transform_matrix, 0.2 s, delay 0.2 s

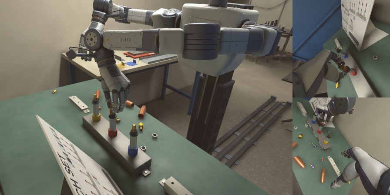R 465 -302 231, 0 0 -100, 86 50 0, 96, tips 15 -12 123, 21 106 124, 4 106 125, -13 107 122, -28 104 102. L 576 9 152, 0 0 -100, 0 -100 0, 20, tips 15 -29 124, 23 -64 125, 6 -64 126, -10 -40 66, -22 -39 59. Base. Camera 879 488 502, -60 -64 -48, -75 66 7
right matrix: -0.504 0.864 -0.001 0.465 0.864 0.504 0.001 -0.302 0.001 -0.001 -1.000 0.231; gripper: 0.096; thumb: 0.015 -0.012 0.123; index: 0.021 0.106 0.124; middle: 0.004 0.106 0.125; ring: -0.013 0.107 0.122; little: -0.028 0.104 0.102
left matrix: 1.000 -0.001 0.000 0.576 -0.001 -1.000 -0.003 0.009 0.000 0.003 -1.000 0.152; gripper: 0.020; thumb: 0.015 -0.029 0.124; index: 0.023 -0.064 0.125; middle: 0.006 -0.064 0.126; ring: -0.010 -0.040 0.066; little: -0.022 -0.039 0.059
base: 0.000 0.000 0.000

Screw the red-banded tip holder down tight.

right matrix: -0.504 0.864 -0.001 0.465 0.864 0.504 0.001 -0.302 0.002 -0.001 -1.000 0.231
left matrix: 1.000 -0.015 0.000 0.577 -0.015 -1.000 -0.002 0.010 0.000 0.002 -1.000 0.153; gripper: 0.000; thumb: 0.015 -0.034 0.124; index: 0.023 -0.060 0.125; middle: 0.006 -0.058 0.126; little: -0.021 -0.040 0.059
